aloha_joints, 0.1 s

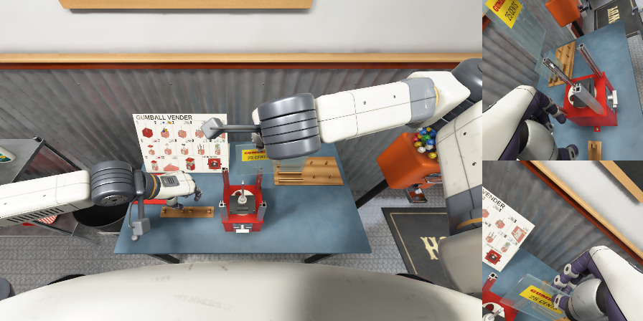R joints 88 28 -84 137 52 -106 102, 414 -45 500, 9 1 -100, 100 0 9, 0, tips 15 39 124, 24 52 126, 6 53 125, -10 43 56, -22 41 51. L joints 50 71 -81 139 51 -44 13, 338 153 328, 0 0 -100, -50 87 0, 20, tips 15 -23 124, 15 -71 125, 6 -44 74, -10 -40 66, -21 -39 59. Torso joints 946. Base. Head 0 56. Camera 121 -1 865, 56 0 -83, 0 -100 0
[0.869, 1.236, -1.415, 2.421, 0.893, -0.776, 0.233, 0.21, 0.015, -0.023, 0.124, 0.015, -0.071, 0.125, 0.006, -0.044, 0.074, -0.010, -0.040, 0.066, -0.021, -0.039, 0.059, 1.544, 0.493, -1.471, 2.398, 0.903, -1.847, 1.776, 0.00, 0.015, 0.039, 0.124, 0.024, 0.052, 0.126, 0.006, 0.053, 0.125, -0.010, 0.043, 0.056, -0.022, 0.041, 0.051, 0.946, 0.000, 0.000, 0.000, -0.002, 0.977]

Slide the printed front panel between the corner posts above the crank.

[0.870, 1.237, -1.414, 2.423, 0.895, -0.777, 0.233, 0.21, 0.015, -0.022, 0.124, 0.015, -0.071, 0.125, 0.006, -0.044, 0.074, -0.010, -0.040, 0.065, -0.021, -0.040, 0.059, 1.656, 0.321, -1.579, 2.459, 0.999, -1.892, 2.048, 0.00, 0.017, 0.052, 0.120, 0.022, 0.045, 0.123, 0.005, 0.049, 0.123, -0.010, 0.043, 0.056, -0.021, 0.041, 0.052, 0.945, 0.000, 0.000, 0.000, -0.003, 0.977]
